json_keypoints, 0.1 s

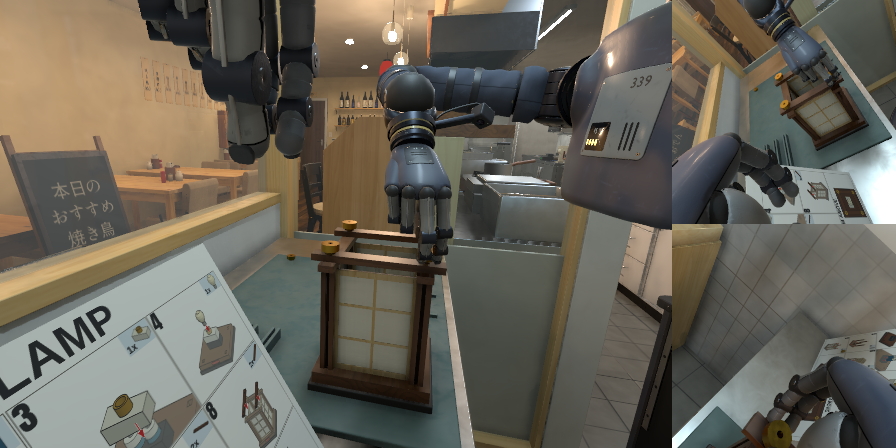R 383 84 240, -4 1 -100, 1 100 1, 17, tips 14 30 124, 24 61 125, 6 62 125, -10 43 56, -22 42 51. L 521 370 384, 0 0 -100, 0 100 0, 20, tips 15 -29 124, 24 -65 125, 6 -64 125, -10 -40 66, -21 -39 60. Base. Camera 482 520 380, 4 -97 -24, -100 -5 2
{"right": {"points": [387.9, 83.1, 360.4, 383.0, 65.6, 240.3, 383.3, 102.3, 240.6], "thumb": [13.7, 30.0, 124.2], "index": [24.5, 61.5, 125.0], "middle": [5.9, 61.9, 124.8], "ring": [-9.8, 43.0, 56.1], "little": [-22.1, 41.5, 50.6]}, "left": {"points": [520.8, 370.1, 503.7, 520.7, 390.0, 383.7, 520.6, 349.8, 383.7], "thumb": [14.8, -29.2, 124.1], "index": [23.6, -64.6, 125.2], "middle": [6.5, -64.2, 125.1], "ring": [-9.8, -40.3, 66.1], "little": [-21.4, -39.1, 59.7]}, "base": [0.0, 0.0, 0.000]}

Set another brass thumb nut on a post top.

{"right": {"points": [386.1, 81.2, 359.2, 378.4, 72.6, 239.3, 384.7, 93.5, 239.4], "thumb": [17.3, 44.7, 120.1], "index": [22.6, 53.4, 122.1], "middle": [5.8, 55.3, 122.3], "ring": [-9.9, 43.2, 56.1], "little": [-21.8, 41.6, 50.4]}, "left": {"points": [521.0, 369.7, 503.8, 521.0, 389.8, 383.8, 520.9, 349.3, 383.8], "thumb": [14.7, -29.1, 124.5], "index": [23.3, -64.5, 125.7], "middle": [6.5, -64.1, 125.1], "ring": [-9.9, -40.2, 65.3], "little": [-20.8, -39.2, 59.1]}, "base": [-0.1, 0.0, 0.000]}
